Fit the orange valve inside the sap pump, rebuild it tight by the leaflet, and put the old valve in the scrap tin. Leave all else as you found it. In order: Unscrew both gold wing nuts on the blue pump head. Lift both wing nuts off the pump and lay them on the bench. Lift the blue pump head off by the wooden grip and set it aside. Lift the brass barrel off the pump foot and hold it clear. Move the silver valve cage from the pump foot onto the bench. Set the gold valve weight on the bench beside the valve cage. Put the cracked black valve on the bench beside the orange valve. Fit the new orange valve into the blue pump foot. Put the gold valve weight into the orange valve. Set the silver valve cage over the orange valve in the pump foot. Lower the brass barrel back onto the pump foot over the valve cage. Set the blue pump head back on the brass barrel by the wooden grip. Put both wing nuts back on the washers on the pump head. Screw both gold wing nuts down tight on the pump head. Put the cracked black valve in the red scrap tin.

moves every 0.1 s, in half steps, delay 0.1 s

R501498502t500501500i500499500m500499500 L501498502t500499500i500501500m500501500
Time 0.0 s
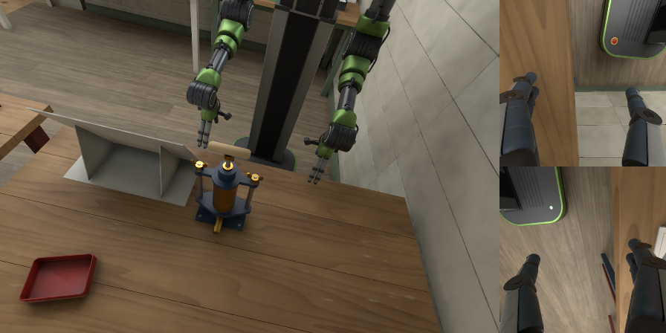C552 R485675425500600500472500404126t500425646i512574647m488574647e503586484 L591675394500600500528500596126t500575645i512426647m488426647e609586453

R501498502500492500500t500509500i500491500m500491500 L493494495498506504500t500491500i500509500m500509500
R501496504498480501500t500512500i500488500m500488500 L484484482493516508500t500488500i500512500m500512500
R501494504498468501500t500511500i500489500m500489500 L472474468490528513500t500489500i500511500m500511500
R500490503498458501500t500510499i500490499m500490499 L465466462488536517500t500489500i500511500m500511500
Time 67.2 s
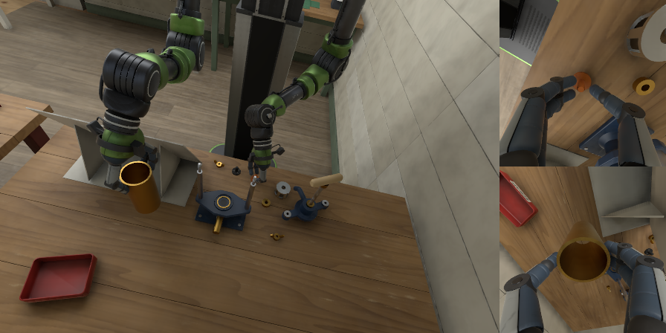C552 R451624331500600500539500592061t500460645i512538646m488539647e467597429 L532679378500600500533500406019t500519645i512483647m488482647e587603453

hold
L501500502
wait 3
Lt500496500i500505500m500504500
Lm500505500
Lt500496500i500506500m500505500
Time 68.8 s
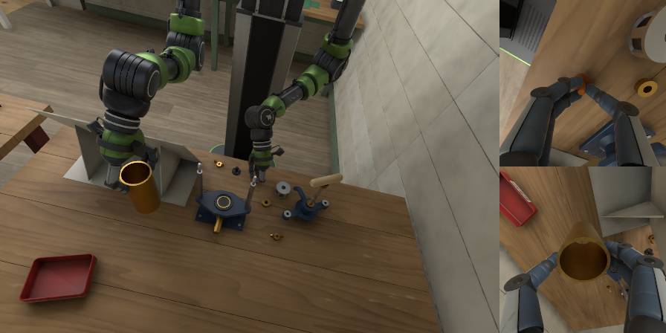C552 R451624331500600500539500592061t500460645i512538646m488539647e467597429 L532680378500600500533500406003t500512646i512492647m488493647e587603453

L498474501t500496499
L494450494500498500500m500502499
L480428477500494500500
L468420457503490501500
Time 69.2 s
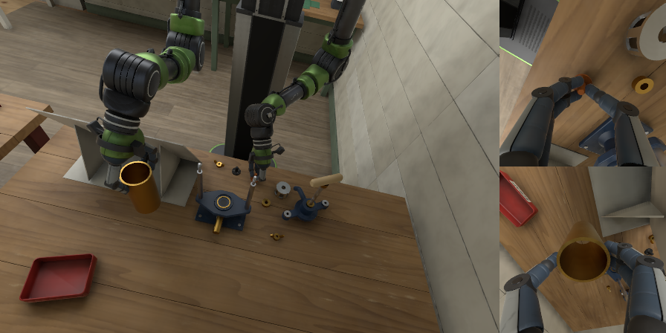C552 R451624331500600500539500592061t500460645i512538646m488539647e467597429 L532675377500600500534500406001t500511645i512493647m488493646e587604452

L454418439503486501500
L444422431504484502500
L433432429504482502500
L424448433504482502500
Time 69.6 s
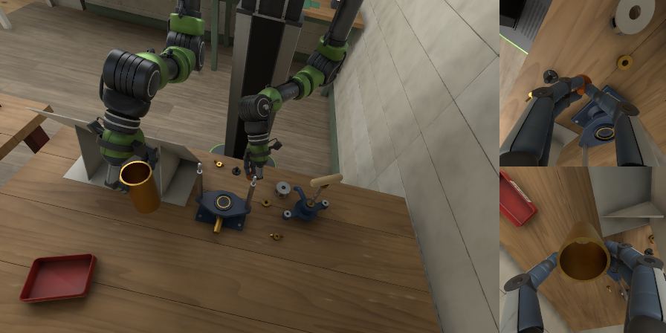C552 R451624331500600500539500592061t500460645i512538646m488539647e467597429 L525663368499600501540502408001t500511645i512493647m488493646e580604445

L415478441503482501500
L412504447503484501500
L429516441503488501500
L451514431
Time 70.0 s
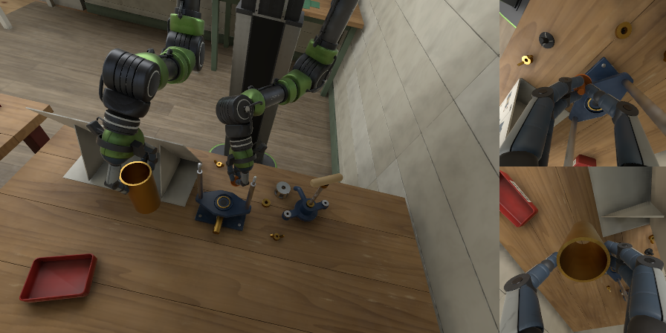C552 R451624331500600500539500592061t500460645i512538646m488539647e467597429 L511658357498600504549504413001t500511645i512493647m488493646e565602432

L475508428
L491504434498498501500
L500504455
L503508479
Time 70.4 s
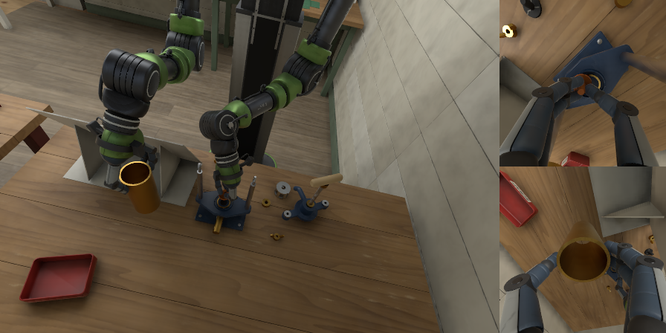C552 R451624331500600500539500592061t500460645i512538646m488539647e467597429 L505660345498600505552505415001t500511645i512493647m488493646e556598421

L501508494
L501506502
hold
hold
